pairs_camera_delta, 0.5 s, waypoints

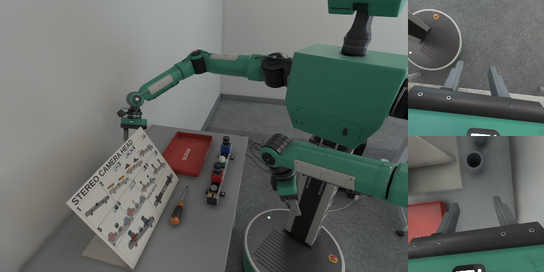R -335 37 1092, -8 99 12, -98 -10 18, 61. L 282 210 707, 41 83 39, -28 52 -81, 45. Base. Camera 744, -1 -84 -54

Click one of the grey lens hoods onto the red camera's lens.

R: position x=-24 y=+80 z=-47 rotation rx=+0.1 ry=-0.2 rz=+0.2 | L: position x=+0 y=+0 z=+0 | base forward=+0 left=+0 turn_left=+0.0
